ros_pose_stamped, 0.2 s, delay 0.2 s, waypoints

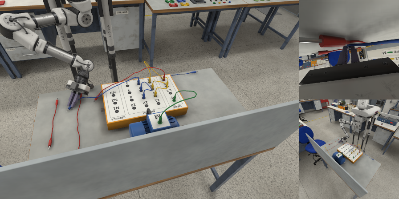R 673 -131 15, 66 -51 -55, 61 79 0, 11. Base. Camera 1361 56 746, -63 23 -74, 29 96 5
pose: {position: {x: 0.6729, y: -0.1313, z: 0.0150}, orientation: {x: 0.284, y: 0.833, z: -0.152, w: 0.449}}
gripper: {position: 0.0109}
base: {forward: 0.0000, left: 0.0000, turn_left: 0.000}

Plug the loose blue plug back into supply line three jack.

pose: {position: {x: 0.6754, y: -0.1294, z: 0.0345}, orientation: {x: 0.288, y: 0.835, z: -0.151, w: 0.444}}
gripper: {position: 0.0000}
base: {forward: 0.0002, left: 0.0001, turn_left: 0.000}
